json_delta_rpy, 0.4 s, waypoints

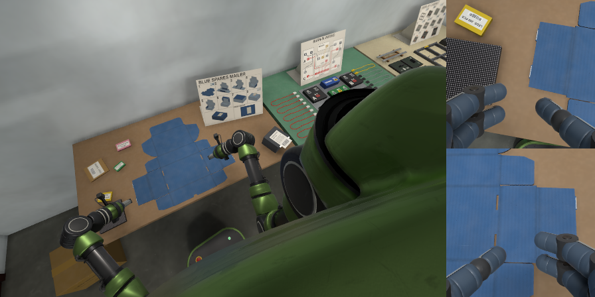R 493 -251 993, 45 0 -89, 0 -100 0, 26, tips 0 -22 146, 12 21 147, -12 21 147. L 490 249 994, 45 0 -90, 0 -100 0, 26, tips 0 22 146, 12 -21 146, -12 -21 146. Base. Head -32 60. Camera 99 -38 1819, 42 -27 -87, -53 -85 0

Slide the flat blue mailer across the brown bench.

{"right": {"position": {"x": -5.3, "y": -0.6, "z": 2.2}, "rotation": {"roll": 0.0, "pitch": -0.3, "yaw": 0.0}, "thumb": {"thumb_x": 0.0, "thumb_y": -0.2, "thumb_z": 0.1}, "index": {"index_x": 0.0, "index_y": 0.4, "index_z": 0.1}, "middle": {"middle_x": 0.0, "middle_y": 0.4, "middle_z": 0.1}}, "left": {"position": {"x": -5.9, "y": -0.5, "z": 2.3}, "rotation": {"roll": 0.0, "pitch": -0.4, "yaw": 0.0}, "thumb": {"thumb_x": 0.0, "thumb_y": 0.3, "thumb_z": 0.1}, "index": {"index_x": 0.0, "index_y": 0.4, "index_z": 0.1}, "middle": {"middle_x": 0.0, "middle_y": 0.4, "middle_z": 0.2}}, "base": {"forward": 30.5, "left": -20.2, "turn_left": -4.9}}
